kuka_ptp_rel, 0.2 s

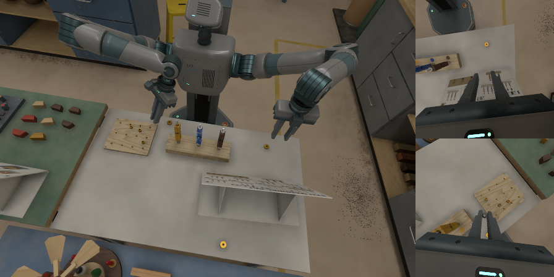R joints 135 27 -103 126 -68 93 136, 460 -146 969, 27 -28 -92, -71 -71 1, 14. L joints 148 48 -121 92 -54 103 39, 524 358 1085, 0 0 -100, -1 100 0, 36. Torso joints 483. Base. Camera 998 110 1756, -52 -2 -85, -15 99 7

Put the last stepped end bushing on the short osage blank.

R: PTP_REL {A1 0.85, A2 -2.78, A3 3.72, A4 -3.78, A5 1.10, A6 0.45, A7 -7.06}
R: GRIP(0.3)
L: PTP_REL {A1 0.00, A2 0.01, A3 0.00, A4 0.05, A5 0.00, A6 -0.02, A7 0.03}
